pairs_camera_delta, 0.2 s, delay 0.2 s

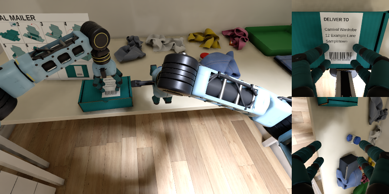R 44 -41 496, -8 0 100, -8 -100 -1, 69, tips 18 -43 131, 19 42 131, -19 42 131, -19 -43 131. L -151 -48 604, 0 61 79, 99 -10 8, 43, tips 18 30 131, 19 -28 132, -19 -28 132, -19 29 132. Base. Head 2 50. Camera 1305, 0 -64 -77

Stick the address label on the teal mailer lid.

R: position x=+0 y=+1 z=-1 rotation rx=+0.1 ry=+0.0 rz=+0.0 grip=+1 thumb thumb_x=+0 thumb_y=+0 thumb_z=+0 index index_x=+0 index_y=+0 index_z=+0 middle middle_x=+0 middle_y=+0 middle_z=+0 ring ring_x=+0 ring_y=+0 ring_z=+0 | L: position x=-61 y=-16 z=-61 grip=+13 thumb thumb_x=+1 thumb_y=+5 thumb_z=+0 index index_x=+0 index_y=-8 index_z=+0 middle middle_x=+0 middle_y=-8 middle_z=+0 ring ring_x=+0 ring_y=+7 ring_z=+0 | base forward=+0 left=+0 turn_left=+0.0
